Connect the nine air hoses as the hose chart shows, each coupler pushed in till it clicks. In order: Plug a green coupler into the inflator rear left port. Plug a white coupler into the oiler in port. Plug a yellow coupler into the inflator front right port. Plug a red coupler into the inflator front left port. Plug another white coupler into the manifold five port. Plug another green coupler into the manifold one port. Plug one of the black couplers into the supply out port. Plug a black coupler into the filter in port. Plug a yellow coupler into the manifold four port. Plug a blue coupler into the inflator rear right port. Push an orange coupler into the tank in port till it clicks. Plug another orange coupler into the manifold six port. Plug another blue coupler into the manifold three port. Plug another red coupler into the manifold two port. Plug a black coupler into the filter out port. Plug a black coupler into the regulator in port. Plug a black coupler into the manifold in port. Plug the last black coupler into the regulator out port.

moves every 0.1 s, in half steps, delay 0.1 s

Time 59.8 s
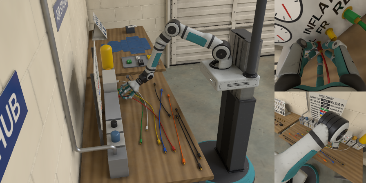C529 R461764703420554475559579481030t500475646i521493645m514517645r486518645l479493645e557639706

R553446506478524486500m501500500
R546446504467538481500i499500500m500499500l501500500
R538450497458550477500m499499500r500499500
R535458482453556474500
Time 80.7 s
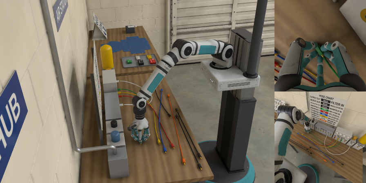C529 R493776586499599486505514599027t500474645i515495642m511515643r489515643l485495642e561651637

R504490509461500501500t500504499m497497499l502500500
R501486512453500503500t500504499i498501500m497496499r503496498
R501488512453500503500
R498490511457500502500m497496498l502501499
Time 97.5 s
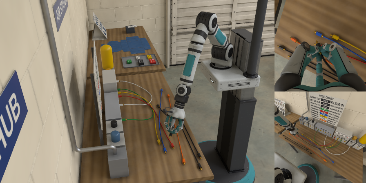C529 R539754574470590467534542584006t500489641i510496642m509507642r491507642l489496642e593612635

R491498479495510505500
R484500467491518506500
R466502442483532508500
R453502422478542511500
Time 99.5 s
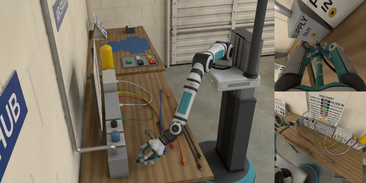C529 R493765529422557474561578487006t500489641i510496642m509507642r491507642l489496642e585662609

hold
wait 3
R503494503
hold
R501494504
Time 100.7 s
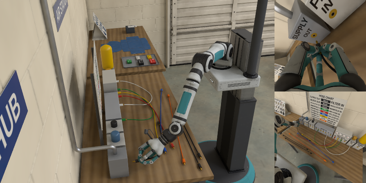C529 R492764529422557475561578486006t500489641i510496642m509507642r491507642l489496642e585662610

R480496503494506510500
R484498502
R489500498
R493500497
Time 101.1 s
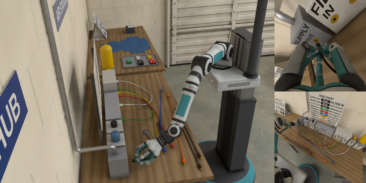C529 R487764529418551476556581481006t500489641i510496642m509507642r491507642l489496642e584667610

R498502498
R497500497
R498502498
R496498501
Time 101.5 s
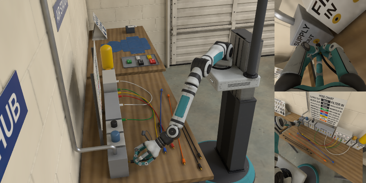C529 R486765528418551476556581481006t500489641i510496642m509507642r491507642l489496642e583670610

R494496501
R492496502
R490496502
hold
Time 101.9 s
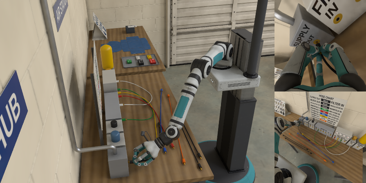C529 R485765527418551475556581482006t500489641i510496642m509507642r491507642l489496642e583671610

hold
hold
hold
R492498502
R484498500
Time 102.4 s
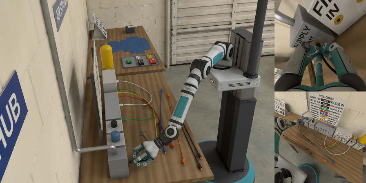C529 R484765527418551475556581481006t500489641i510496642m509507642r491507642l489496642e583672610

R480496501
R475496500
R473496498
R471494498
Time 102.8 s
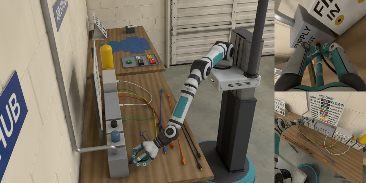C529 R483765527418551476556581482006t500490640i511496642m509508642r491507642l489496642e583674610

R471494500
R471494500
hold
hold
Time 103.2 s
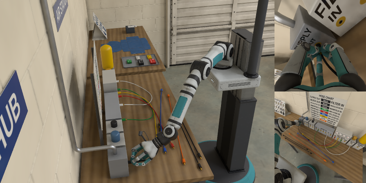C529 R482764527418552476556581482006t500490640i511496642m509508642r491507642l489496642e582674610

hold
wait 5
R484494502
R488494503
R484492502
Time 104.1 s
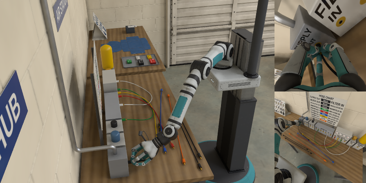C529 R482764527418552475556581482006t500490640i511496642m509508642r491507642l489496642e582674610

R480492503
R476492503
R474494502
R473494500
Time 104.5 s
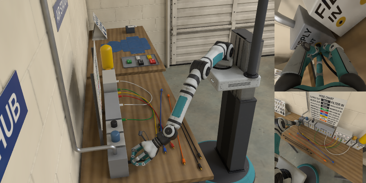C529 R482764527418552475557580482006t500490640i511496642m509508642r491508642l489496642e582674610

R474494496
hold
R475496500
hold
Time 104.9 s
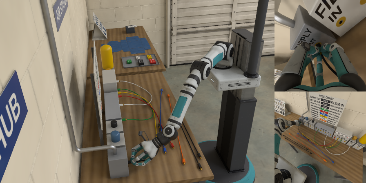C529 R482764527418552476557580482006t500490640i511497642m509508642r491508642l489496642e582675610

hold
R488494503t500515489i470510474r521476474l528510475
R503492503t500508494i479507484m485484484r515484484l519507485
R507492505t500493502i500500498m498501498r502502498l500500498
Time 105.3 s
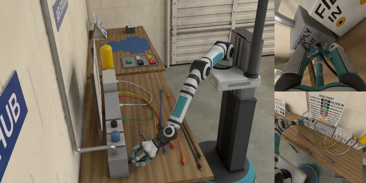C529 R482764527418552476556581482006t500490640i511496642m509508642r491507642l489496642e582674610

R512490506t500482506i516495504m508515504r493515504l484495504
R524478507t500480506i519495504m509518505r491518504l481494505
R543464509500498502500t500486504i518495504m510518504r491517504l482495505
R551450509511488504500t500495501i508498502m504508502r495507502l492498502
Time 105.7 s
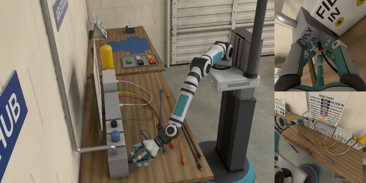C529 R485762528418551475556581481037t500472646i524492646m515521646r485521646l475492646e583669610

R552444511524474505500m502503501r499501501l498500501
R546444512537460508500l501500500
R539450518547448510500i499500500m499499500r501499500
R533458529552442511500m499498500
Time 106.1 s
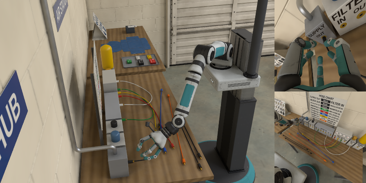C529 R495752529421552469554584505046t500470646i529491647m519526647r482525647l471491647e587650611

R530466542552442513500
R527478553554442512500
R522486561554444512500
R519494563552444513500
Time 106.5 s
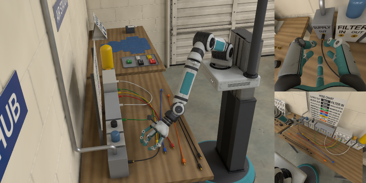C529 R502745538433561458529573562044t500470646i529491647m518524647r482524647l471490647e587634619

R517498564552442511500
R515502566552442511500
R513502567550442513500
R513502565546440512500
